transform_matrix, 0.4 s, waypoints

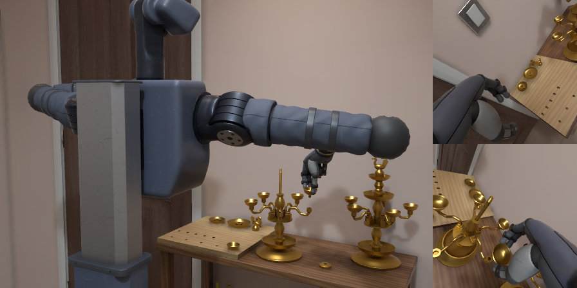R 472 -299 235, 2 5 -100, 83 55 5, 37, tips 15 20 124, 23 73 125, 6 73 125, -10 42 56, -22 42 51. L 460 220 343, 0 0 -100, -86 50 0, 47, tips 15 -16 124, 24 -78 126, 7 -77 125, -10 -40 66, -22 -39 59. Base. Camera -876 -654 529, 89 45 -12, 45 -89 0
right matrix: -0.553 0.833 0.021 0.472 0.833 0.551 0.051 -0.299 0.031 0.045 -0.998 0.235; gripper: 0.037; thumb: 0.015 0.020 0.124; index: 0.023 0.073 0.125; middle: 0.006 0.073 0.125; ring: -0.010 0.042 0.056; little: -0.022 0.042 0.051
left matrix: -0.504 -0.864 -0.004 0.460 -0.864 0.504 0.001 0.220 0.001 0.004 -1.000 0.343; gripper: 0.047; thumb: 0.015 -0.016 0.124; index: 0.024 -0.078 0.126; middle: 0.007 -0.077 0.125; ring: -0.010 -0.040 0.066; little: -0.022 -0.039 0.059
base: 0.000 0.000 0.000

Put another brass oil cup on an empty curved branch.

right matrix: -0.559 0.829 0.016 0.472 0.829 0.559 0.033 -0.299 0.018 0.032 -0.999 0.231; gripper: 0.023; thumb: 0.015 0.028 0.123; index: 0.023 0.070 0.125; middle: 0.006 0.069 0.124; ring: -0.011 0.043 0.056
left matrix: -0.504 -0.864 -0.004 0.459 -0.864 0.504 0.001 0.220 0.001 0.004 -1.000 0.344; ring: -0.010 -0.039 0.065
